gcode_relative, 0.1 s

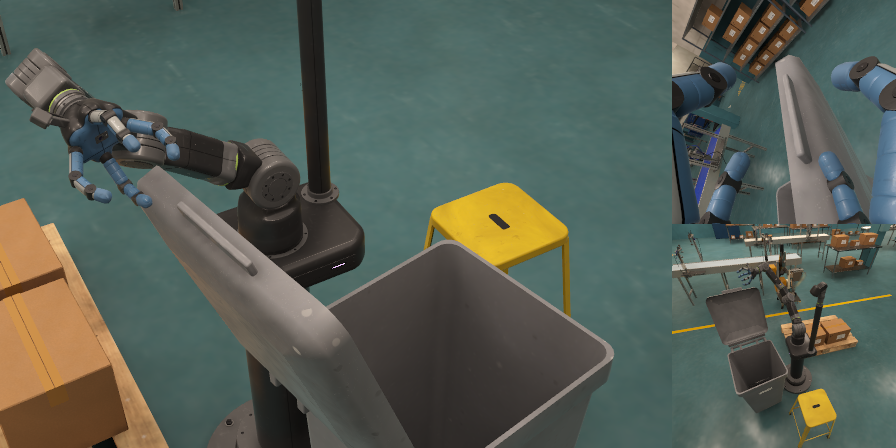R 470 -372 1427, 95 26 -20, -22 6 -97, 97, tips 0 -57 146, 57 0 147, 0 56 147, -56 0 147. Camera 1562 -626 2183, -70 36 -62, 48 88 -4

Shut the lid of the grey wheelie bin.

G91 G1 X6.8 Y3.2 Z-11.1 A0.3 B-0.3 C1.7 S97.6
